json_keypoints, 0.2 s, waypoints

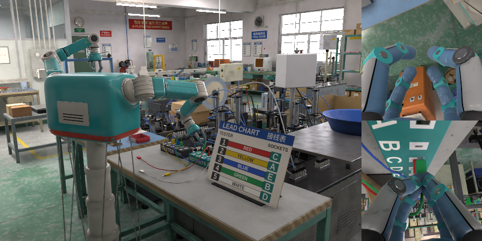R 465 -368 108, -12 -63 -76, 49 -71 51, 0, tips 0 -5 124, 6 0 127, 0 8 122, -9 0 122. L 426 356 510, 0 -1 -100, 1 -100 1, 24, tips 0 19 123, 19 0 123, 0 -19 123, -19 0 123. Base. Camera -1141 -1108 628, 86 47 -21, 47 -88 -2
{"right": {"points": [480.3, -292.2, 200.0, 460.5, -361.2, 103.4, 470.4, -375.4, 113.6], "thumb": [0.0, -5.1, 124.4], "index": [5.7, 0.0, 127.4], "middle": [0.0, 8.3, 121.5], "ring": [-8.5, 0.0, 122.0]}, "left": {"points": [426.4, 357.0, 630.4, 426.4, 333.8, 510.6, 426.2, 377.9, 510.2], "thumb": [0.0, 18.7, 123.0], "index": [18.6, 0.0, 122.9], "middle": [0.0, -18.7, 123.1], "ring": [-18.5, 0.0, 122.9]}, "base": [0.0, 0.0, 0.000]}

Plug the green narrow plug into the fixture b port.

{"right": {"points": [479.6, -291.8, 199.6, 460.4, -360.9, 102.9, 470.5, -375.1, 113.2], "thumb": [0.0, 3.9, 119.4], "index": [-9.8, 0.0, 119.4], "middle": [0.0, 3.2, 118.6], "ring": [-2.3, 0.0, 118.8]}, "left": {"points": [426.5, 357.0, 630.3, 426.5, 333.9, 510.5, 426.3, 377.9, 510.1], "thumb": [0.0, 18.5, 123.3], "index": [18.9, 0.0, 123.0], "middle": [0.0, -19.0, 123.2], "ring": [-18.9, 0.0, 123.0]}, "base": [-0.2, 0.0, 0.000]}
